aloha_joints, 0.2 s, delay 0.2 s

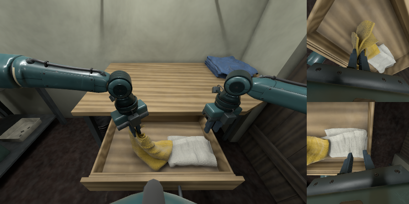R joints 87 58 -86 115 91 -90 46, 412 -231 812, 0 5 -100, 19 -98 -5, 29. L joints 109 31 -110 113 104 -68 110, 391 65 819, -1 -12 -99, 54 -83 10, 8. Torso joints 240. Base. Head 0 38. Camera 116 0 1181, 79 0 -62, 0 -100 0
[1.905, 0.535, -1.917, 1.974, 1.811, -1.188, 1.926, 0.07, 1.521, 1.011, -1.493, 2.006, 1.587, -1.573, 0.802, 0.26, 0.240, 0.000, 0.000, 0.000, 0.002, 0.663]

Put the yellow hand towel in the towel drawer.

[1.849, 0.664, -1.945, 2.040, 1.727, -1.133, 1.708, 0.05, 1.521, 1.011, -1.493, 2.006, 1.587, -1.573, 0.802, 0.26, 0.240, 0.000, 0.000, 0.000, 0.002, 0.662]
